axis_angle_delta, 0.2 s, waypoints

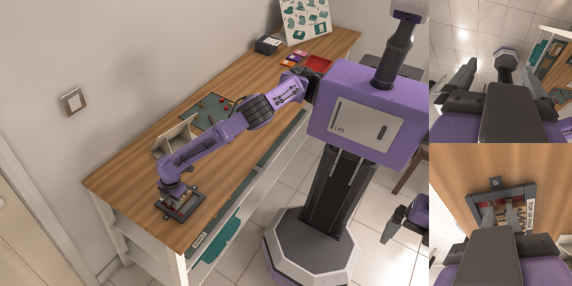R 544 -471 38, 0 0 -100, -2 -100 0, 24. L 573 191 469, 0 0 -100, 0 -100 0, 94. Base. Camera 1018 36 1033, -58 -40 -71, -57 82 0

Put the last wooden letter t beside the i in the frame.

right position: -0.3 -0.2 -0.3; rotation: -0.49 -0.62 -0.61 0.5; gripper: 1.9
left position: 0.0 0.1 -0.1
base: 0.1 0.0 0.0
